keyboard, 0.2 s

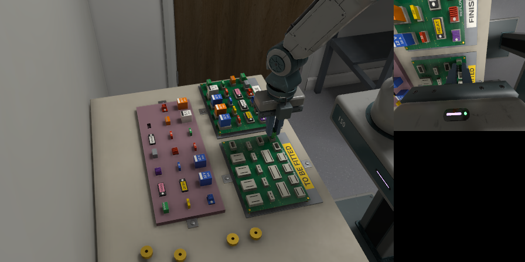R 194 695 690, 0 100 -1, 98 0 21, 11. Base. Camera 730, 0 71 70, 100 0 0

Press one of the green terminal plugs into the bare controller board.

> d1 f7 x11
